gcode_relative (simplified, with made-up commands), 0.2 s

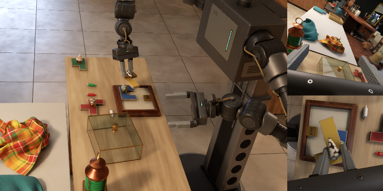R 473 -136 128, -7 38 -92, 98 17 -1, 25. L 503 354 299, 93 -33 -18, -28 -92 27, 110. Base. Camera 1106 1372 1175, -36 -74 -58, -93 35 13

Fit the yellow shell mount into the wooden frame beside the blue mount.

T1 G91 G1 X4.2 Y32.5 Z-3.3 A-0.1 B0.1 C16.5 S0.0
